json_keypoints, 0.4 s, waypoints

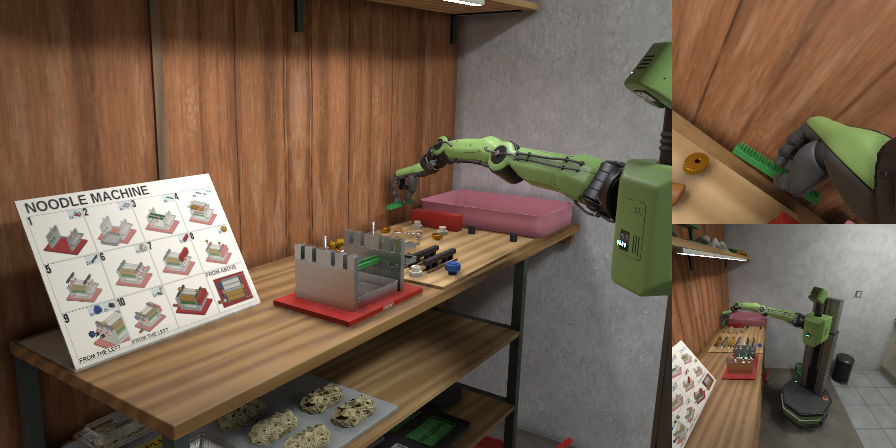R 358 -862 91, 16 -16 -97, 70 -68 23, 8, tips 15 35 124, 24 59 125, 7 59 125, -10 41 61. Base. Camera 864 1116 469, -15 -96 -22, -99 15 0
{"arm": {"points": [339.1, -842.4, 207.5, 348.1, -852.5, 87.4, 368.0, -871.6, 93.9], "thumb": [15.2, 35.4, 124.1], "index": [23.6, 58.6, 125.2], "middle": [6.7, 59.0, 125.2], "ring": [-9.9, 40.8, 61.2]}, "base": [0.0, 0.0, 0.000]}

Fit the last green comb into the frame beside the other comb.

{"arm": {"points": [338.6, -840.7, 254.9, 351.3, -855.0, 136.0, 365.2, -868.6, 140.8], "thumb": [16.0, 48.6, 119.5], "index": [22.8, 51.8, 122.8], "middle": [5.5, 53.0, 122.2], "ring": [-9.9, 41.8, 59.5]}}
